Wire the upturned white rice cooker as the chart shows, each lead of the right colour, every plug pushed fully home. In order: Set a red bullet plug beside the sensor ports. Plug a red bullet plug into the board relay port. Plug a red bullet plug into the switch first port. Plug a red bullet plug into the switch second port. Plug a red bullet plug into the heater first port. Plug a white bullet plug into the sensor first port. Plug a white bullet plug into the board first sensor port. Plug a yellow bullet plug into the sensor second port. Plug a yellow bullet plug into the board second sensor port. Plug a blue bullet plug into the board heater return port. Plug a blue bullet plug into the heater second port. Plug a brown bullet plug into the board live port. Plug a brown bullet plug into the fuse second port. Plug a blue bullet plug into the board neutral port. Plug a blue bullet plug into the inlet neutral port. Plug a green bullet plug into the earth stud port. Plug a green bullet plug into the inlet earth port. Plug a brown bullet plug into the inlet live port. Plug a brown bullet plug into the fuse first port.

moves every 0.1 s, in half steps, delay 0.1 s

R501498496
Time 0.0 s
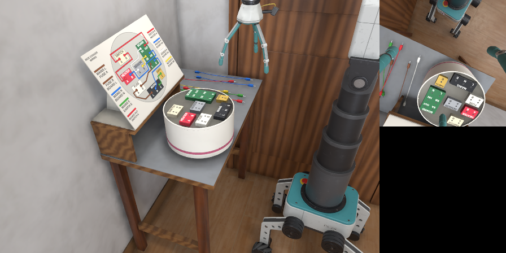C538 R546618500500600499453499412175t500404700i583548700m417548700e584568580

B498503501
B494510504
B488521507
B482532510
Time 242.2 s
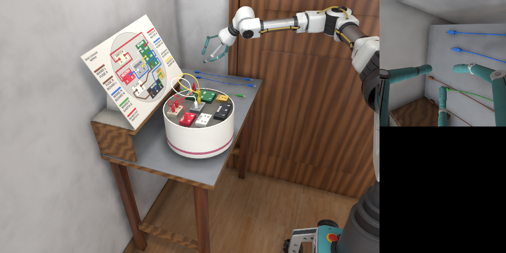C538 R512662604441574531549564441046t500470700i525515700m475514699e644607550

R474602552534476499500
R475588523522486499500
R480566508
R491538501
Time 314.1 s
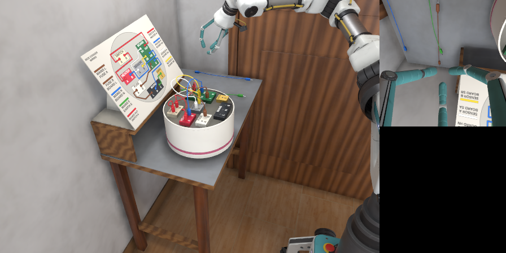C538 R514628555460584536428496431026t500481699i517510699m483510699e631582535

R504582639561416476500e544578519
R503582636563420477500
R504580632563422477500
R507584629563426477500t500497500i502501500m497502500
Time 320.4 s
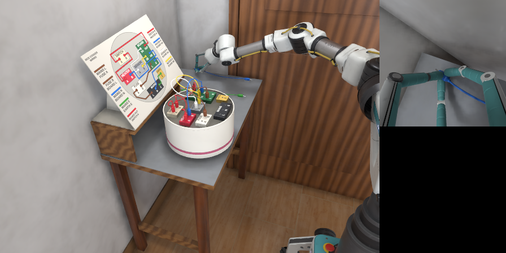C538 R500688630450568554559572464005t500495697i510504698m490502699e609614535

hold
hold
Rm515497494
hold
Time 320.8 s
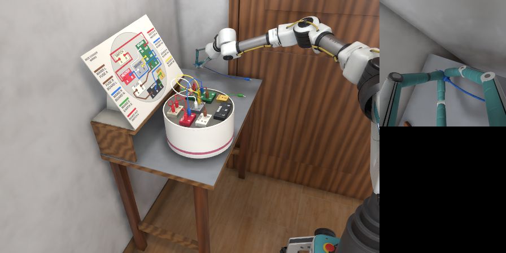C538 R500681628450568554559572464005t500495697i510504698m490502699e613610536

Ri486496495
R505490491497502501500i485496494m516496494
R510484482492504504500t500504499i484495494
R520472473485506506500
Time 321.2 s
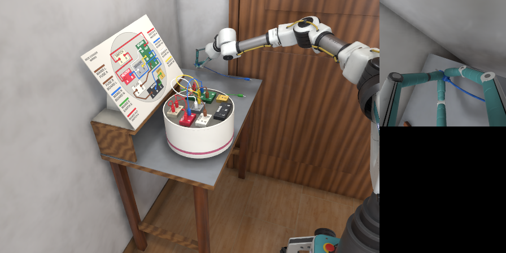C538 R501681628450568554559572463005t500495697i510504698m490502698e613610536

R532462467476510509500i484496494m517497494
R544452456469512511500t500503499
R556444447466514512500
R568436436465514511500
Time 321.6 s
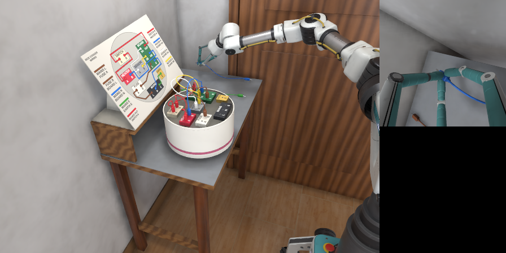C538 R505676623450572549554570452005t500495697i510504698m490503698e620607538

R578426431465516511500
R591416423463516511500
R605404415463516509500
R610396411462516506500
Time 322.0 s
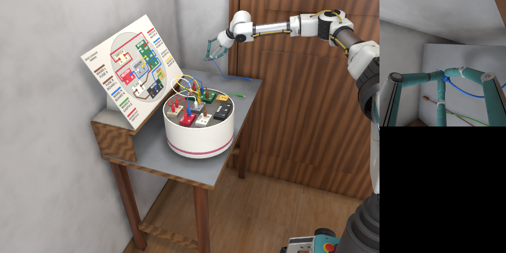C538 R514667614449576540545564437005t500495697i510504698m490503698e637605539

R608392412462516506500m518497494
R601392414463518504500
R593390413463518504500i483496494
R575408426470514502500
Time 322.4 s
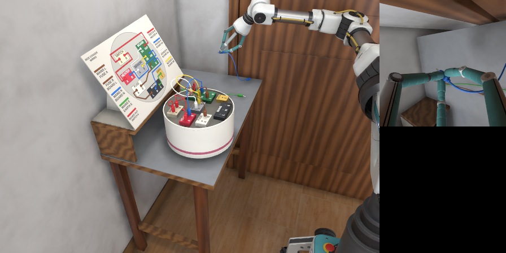C538 R534649597448581527534549420004t500495697i510504698m490503698e656608538

R546440450
R521472475490504499500t500502499
R505490491
Rm518498493
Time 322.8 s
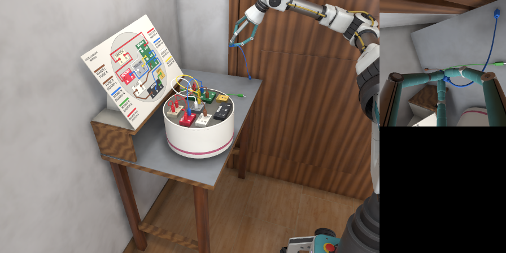C538 R543638588448583520528539412004t500495697i510504698m490503699e662609536

Rt500501500
hold
hold
hold
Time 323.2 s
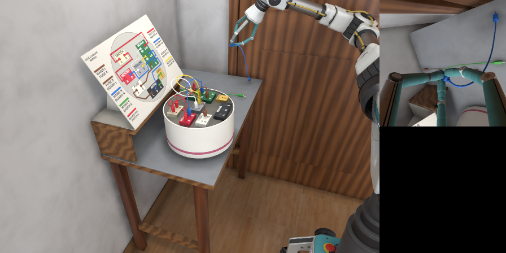C538 R544638588448583519527538411004t500495697i510504698m491503698e661609536

R501498498
Rm518498494
hold
Ri483497494
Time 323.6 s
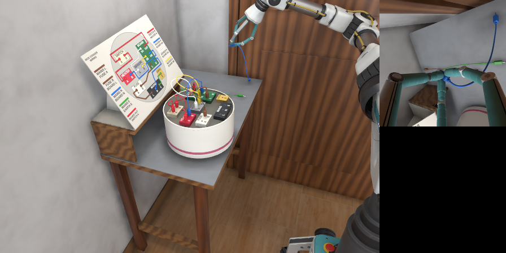C538 R543638588448583519527538411004t500495697i510504698m491503698e661609536

hold
Rt500501500
R503492491498500499500
R520472460489506501500
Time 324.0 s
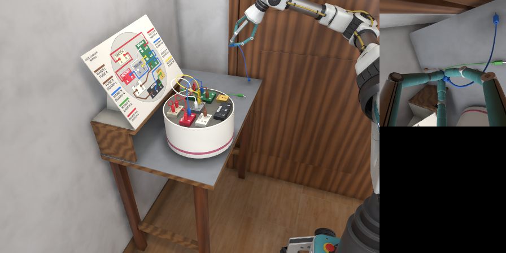C538 R543638588448583519527538411005t500495697i510504698m490503699e661609536

R537450422478512501500
R545436393470518502500
R539434378466518501500
R526444372465520499500
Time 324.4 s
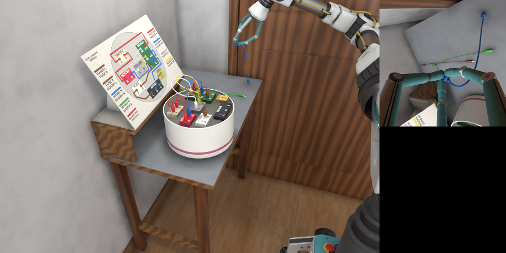C538 R548632578448584514522529407005t500495697i510504698m490503699e664610536

R514454365463518498500m518499493
R509466355463520496500
R506476346463520496500
R507484336464520494500
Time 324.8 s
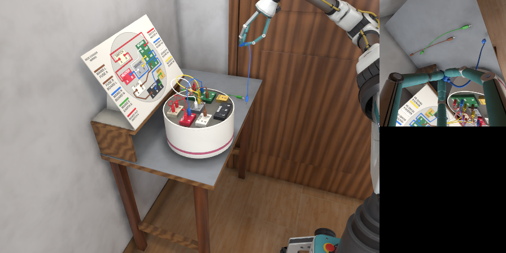C538 R551625556450586503511510401005t500495697i510504698m491503698e665610535

R509488330464520494500t500499500
R509492328462518494500
R511494331463518492500
R507494329463518492500t500501500
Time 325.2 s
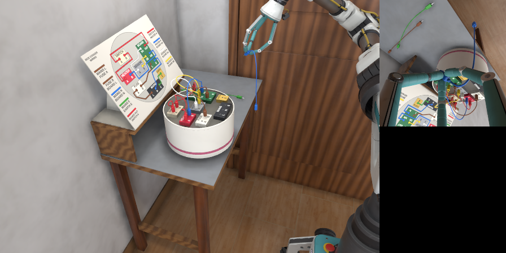C538 R552623528452587492499490400005t500494697i510504698m491503698e665609535

R503492328465520490500
R493492327465520490500
R480492329464520488500
R464494336464518488500
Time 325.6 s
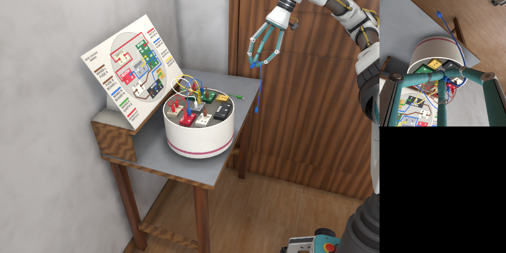C538 R553622500454587481486471405005t500495697i510504698m491503698e661606536

R450498348465518486500e434438503
R435498368465518486500e432420496
R423498392467520487500e431420492
R412496422467520485500
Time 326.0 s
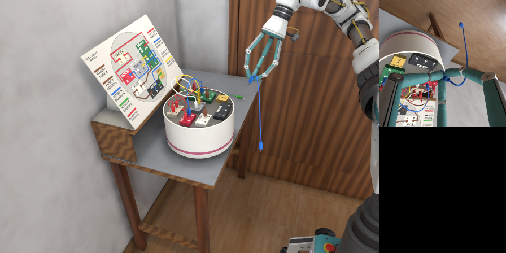C538 R546622474458585469474455414005t500495697i510504698m491503698e649595537

R404498453467520485500
R397498486468518483500i482497494
R396500515468518483500
R402498547470518483500t500499500e445492494
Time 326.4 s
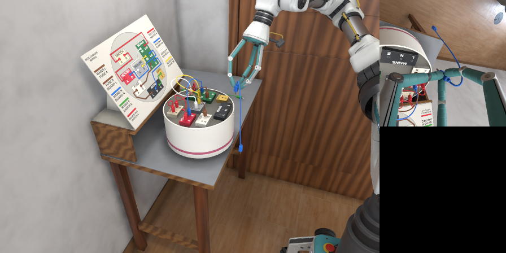C538 R531622463462582458460444428005t500495697i510504698m491503698e635585536

R414496574473516485500
R439496606480512489500
R465500628489508494500t500505498i486493495m514494495
R493502635
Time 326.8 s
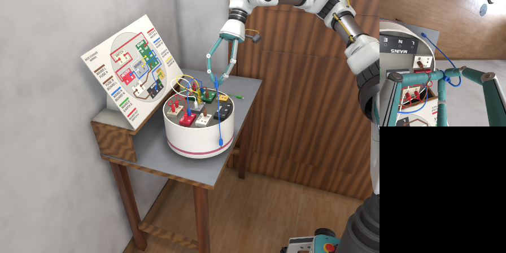C538 R516622473466578448448438441005t500494697i510504698m491503698e627584535

R512506628e527524509
R518530609i485496495m515496495
R517558594
R503582579
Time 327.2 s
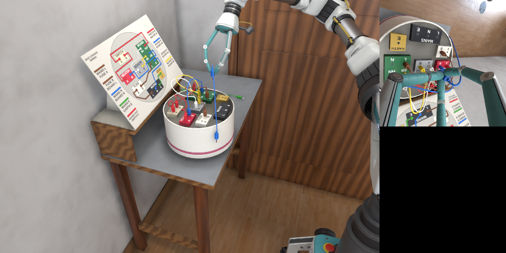C538 R516624495465577447447437444004t500495696i510503698m490502698e630589536

R492590569i485496494m516497494
R481584555
R480574540
R487556521e489510502
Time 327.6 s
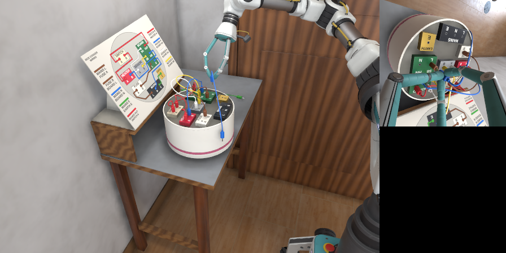C538 R516636506465577447447437444004t500495696i510503698m490502698e631595538

R495542509
R500524500
Rm517497494
Rt500503499i484497494
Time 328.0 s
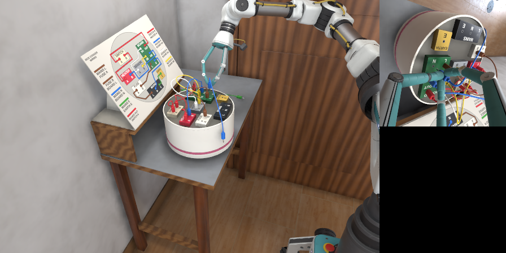C538 R513646511465577447447437443004t500495696i510503698m490502698e630596538

hold
hold
hold
hold
